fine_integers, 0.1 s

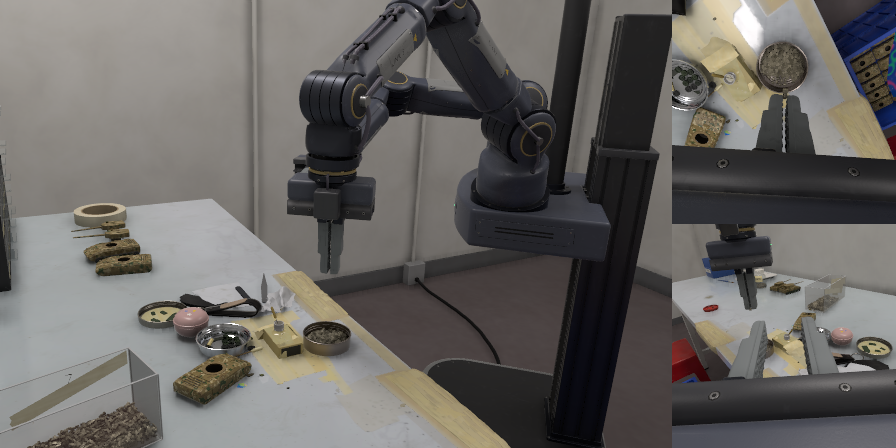R 394 450 180, -12 99 0, 99 12 0, 30. L 290 679 127, 0 -1 -100, -99 -13 1, 3. Camera 72 1397 426, 27 -91 -31, -96 -29 3
39438,44952,18049,-11209,-12627,-11166,3014,28960,67919,12740,23508,-20708,27,263

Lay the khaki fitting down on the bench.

39419,44987,18035,-11195,-12634,-11156,3014,25834,71984,10166,23538,-20737,-7,0
